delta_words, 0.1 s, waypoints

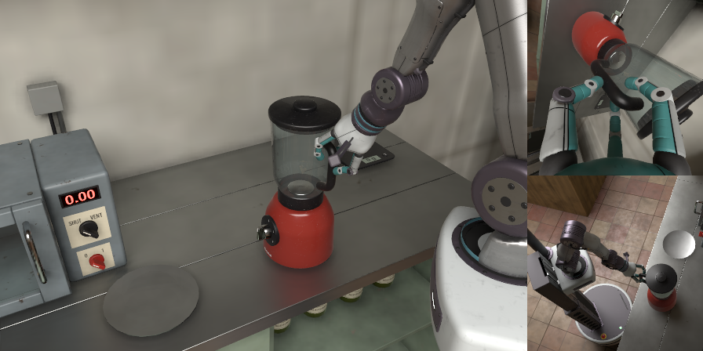R 131 472 791, -33 83 44, -38 -55 74, 31, tips 0 -24 123, 19 11 123, -18 10 123. Camera 779, 0 54 84, 100 0 0

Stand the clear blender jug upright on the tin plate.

R up 1 tipaway 0 close 10t500498500i492495500m508495500
